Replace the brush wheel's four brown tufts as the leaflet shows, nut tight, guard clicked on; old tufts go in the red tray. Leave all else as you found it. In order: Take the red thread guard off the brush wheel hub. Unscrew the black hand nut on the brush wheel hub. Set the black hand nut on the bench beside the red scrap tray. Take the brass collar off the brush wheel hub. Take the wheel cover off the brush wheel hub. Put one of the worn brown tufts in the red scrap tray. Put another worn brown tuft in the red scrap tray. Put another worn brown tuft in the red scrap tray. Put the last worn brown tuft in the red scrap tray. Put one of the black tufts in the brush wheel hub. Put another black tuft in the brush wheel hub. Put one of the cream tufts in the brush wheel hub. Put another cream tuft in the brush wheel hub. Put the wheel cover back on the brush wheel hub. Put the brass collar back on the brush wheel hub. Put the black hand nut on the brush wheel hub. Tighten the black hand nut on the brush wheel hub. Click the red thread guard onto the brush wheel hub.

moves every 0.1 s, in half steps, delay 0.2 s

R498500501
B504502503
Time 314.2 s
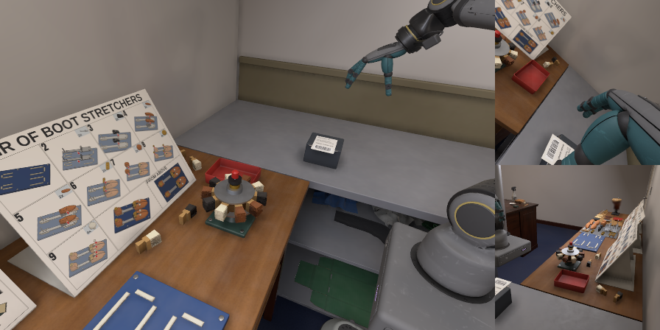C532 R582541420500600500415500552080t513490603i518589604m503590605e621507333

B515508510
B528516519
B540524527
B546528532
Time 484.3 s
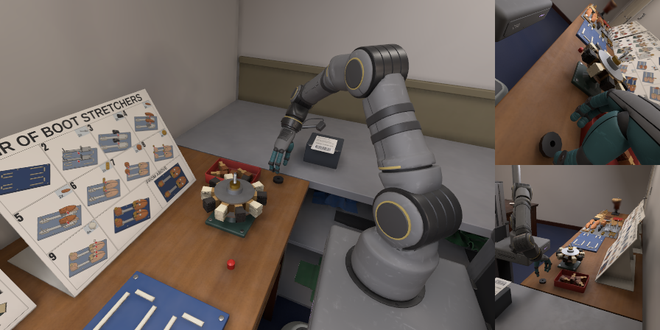C532 R534605423500600500438500422042t512512604i520567606m505567605e562523377

R497530499
R500546500
R500552500
R500544500
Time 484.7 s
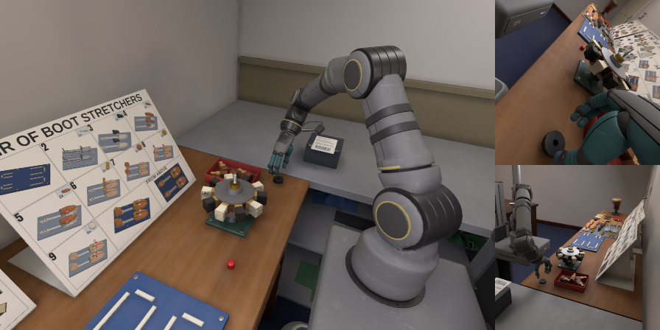C532 R534610423500600500438500422042t512512604i520567606m505567605e562524379

R498532501t500504500i500497500m500497500
R498518501t500506500i500495500m500495500
Ri500495500m500495500
Rt500504500i500494500m500495500
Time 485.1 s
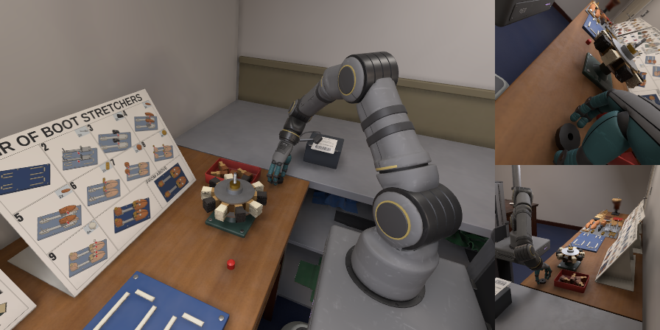C532 R533617423500600500438500422037t512514604i520564606m505565605e561527381

R499500498t500504500i500494500m500495500
Rt500504500i500494500m500495500
Rt500499500i500499500m500495500
Rt501503499i500497499m500499499
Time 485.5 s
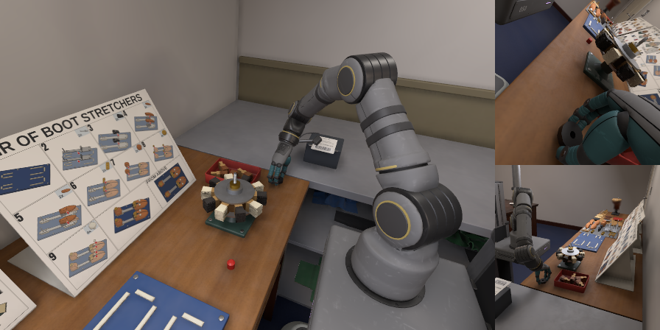C532 R533617423500600500438500422029t512518605i520559606m505559605e561527381

Rt501510498i500494498m500497498
Rt501516497i499492498m500495498
R500496500
R497478497500498500500t501515496i499492498m500494498
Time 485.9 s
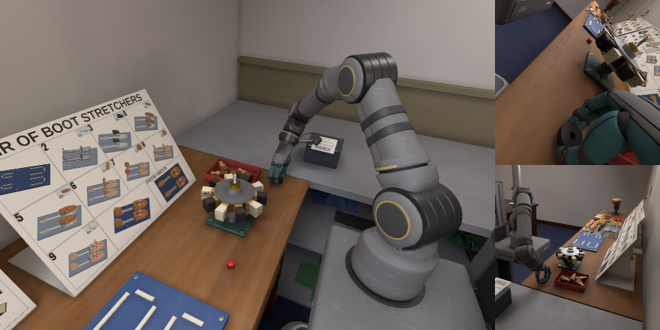C532 R533617423500600500438500422026t512518604i520557605m505558605e561527381

R492454490500494500500
R476426471500482500500i499491498m500493498
R459408449500468500500t502515497
R443402430500456500500
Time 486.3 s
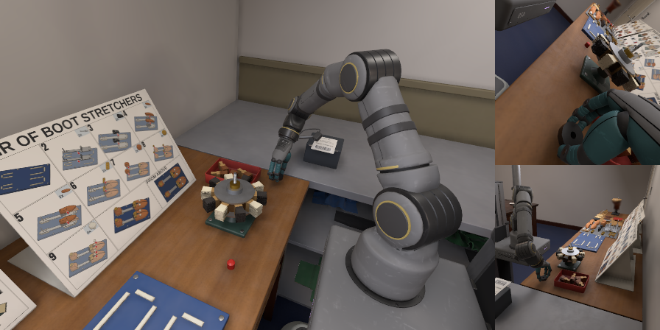C532 R532610421500600500441500419026t512519604i520557605m506558605e561524378

R435406420500450500500
R431414413499446498500t502516496m499493498
R429420409499442498500
R426426406500442500500
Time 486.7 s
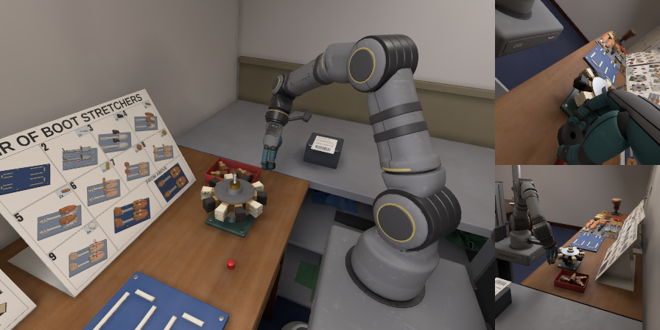C532 R521592407500600501468501405025t512519604i520557606m506558605e560517367

R426432406498440501500
R429446409498444501500
R436462417498448501500
R450486436500460500500
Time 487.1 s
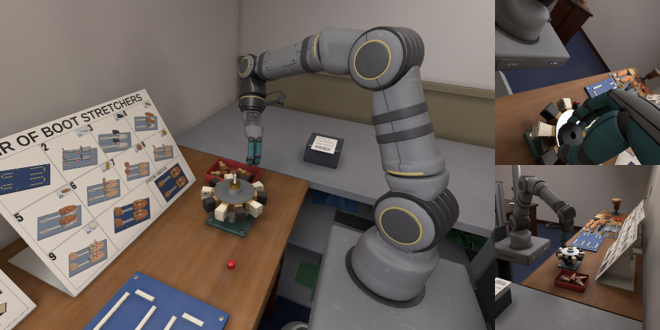C532 R507580389500600501506501400025t512519604i520557606m505558605e556515361

R465504458500472500500
R481510479
R493506492
R500502500498500501500
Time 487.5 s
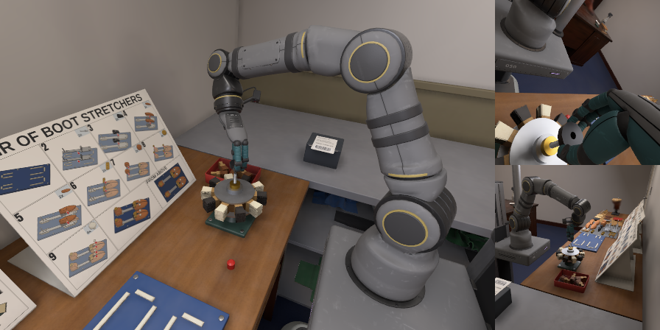C532 R500579380500600501526501403025t512519604i520557606m505558605e552516359

R501500502
hold
hold
R501504502501500497500
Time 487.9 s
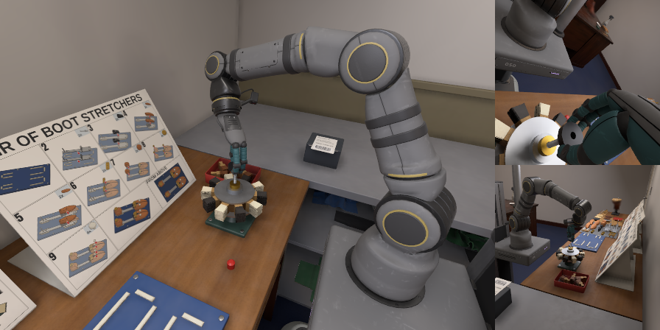C532 R500579379499600500526500403025t512519604i520557606m505558605e552516359

R501508504
R501510504501500497500
R501510504
R501508502
R501508502
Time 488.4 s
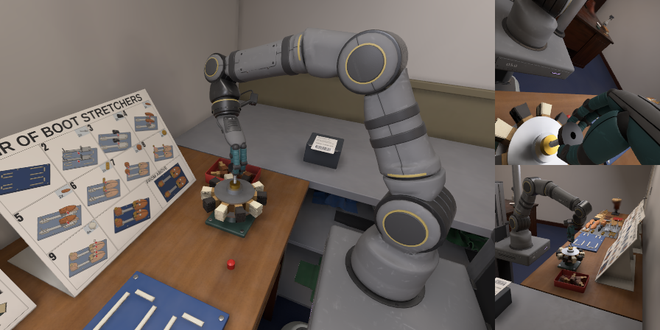C532 R500580380501600501526501403025t512519604i520557606m505558605e552516360

R500508500
R500508500
hold
hold
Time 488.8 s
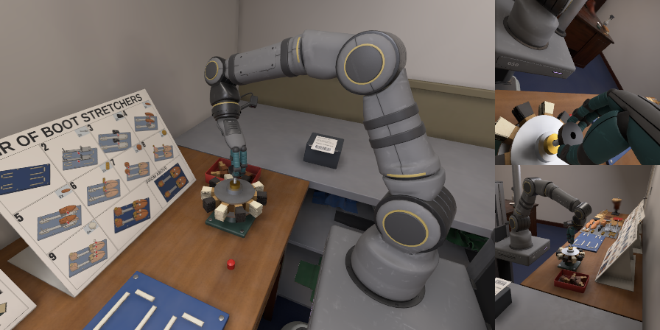C532 R500582380501600501526501403025t512519604i520557606m505558605e551516360

hold
R498510501
R498522501
R500526500
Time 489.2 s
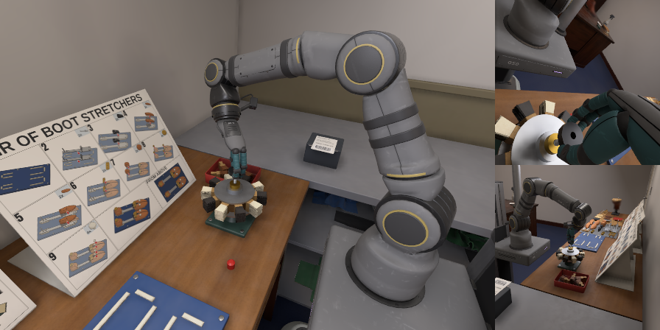C532 R500583380501600501526501403025t512519604i520557606m505558605e551517360

R501524502
R501514502
hold
hold
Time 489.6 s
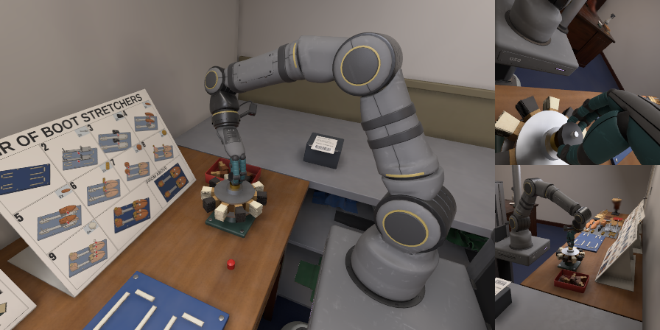C532 R500587380501600501526501403025t512519604i520557606m505558605e550517361

R500500500500542500500
R500502500500586500500
R500500500500616500500
R500500500500620500500t503516496i498491498
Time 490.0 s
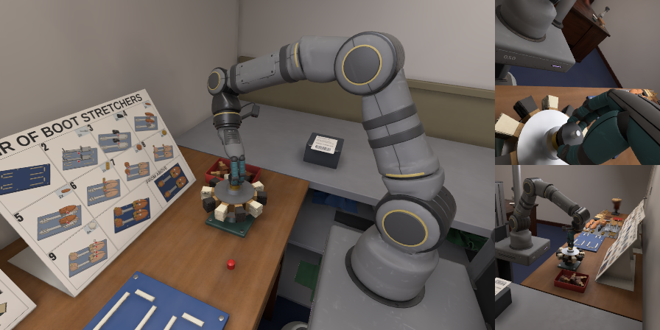C532 R500587380501600501503501400025t512519604i520557606m505558605e553515360

R499500503500620500500
R499500503500620500500
R501502502500622500500
R501502502500622500500
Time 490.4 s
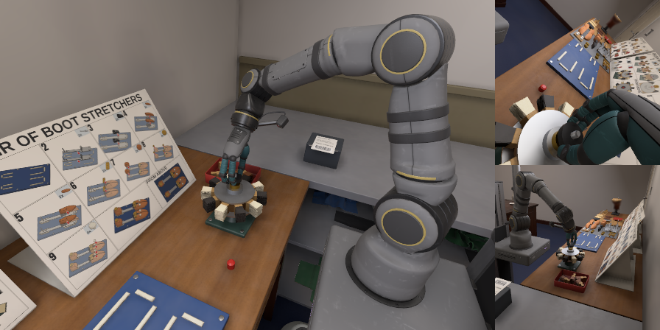C532 R500587380502600500432501427025t513519604i520557606m505558605e565509350

R501502502500620500500
R501502502500618500500
R501500502500612500500
R501500502500606500500e526504432
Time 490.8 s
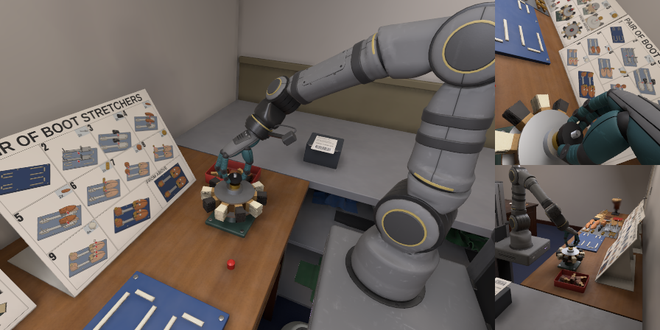C532 R500587380501600498400501495025t513520604i520557606m505558605e576506337

R501500502500602500500
R501500502502598499500
R500500500502598499500i498489497e455522404
R500500500500606500500
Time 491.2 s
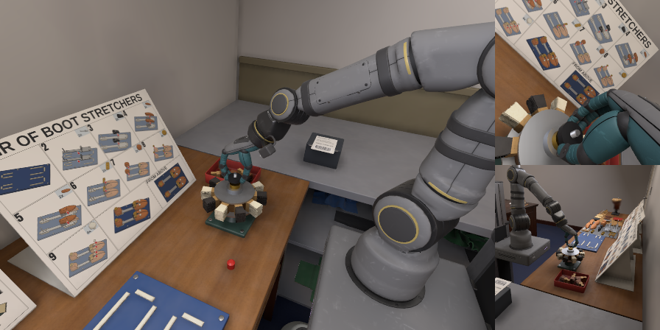C532 R500587380499600498419501558025t513520604i520558606m505558605e579507324

R501500502499614498500
R501502502499620498500
R501502502500622496500
R503502501499622498500
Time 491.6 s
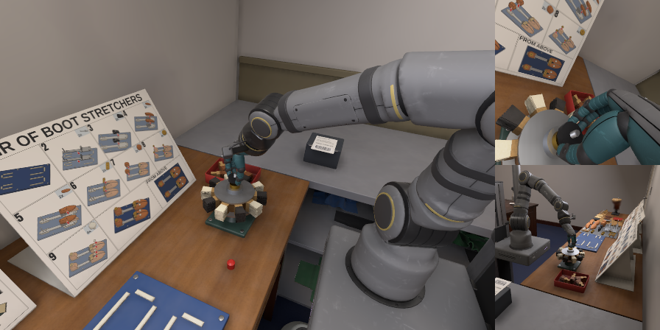C532 R500587380498600499476501597025t514520604i520558606m505558605e564516304

R503502501499622498500
R503502501500620500500t500515496
R500502500500620500500
R502502499498620501500
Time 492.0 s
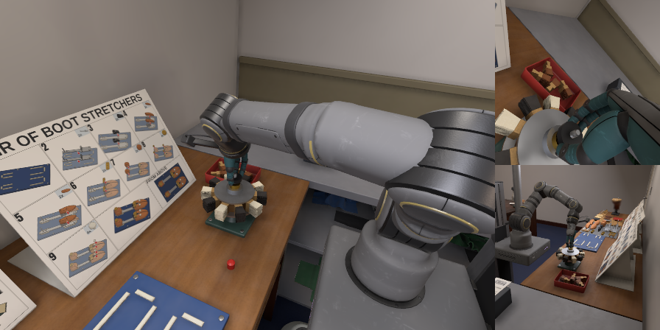C532 R500587380498600501551501586025t514519604i520557606m505557605e543530299

R500502500498612501500t499511497i499493498m500496498
R500500500497578499500t500503500i500498500m500499500
R500500500497540499500t501500500i500501500m500501500
R500500500498512501500t501499500i500502500m500502500
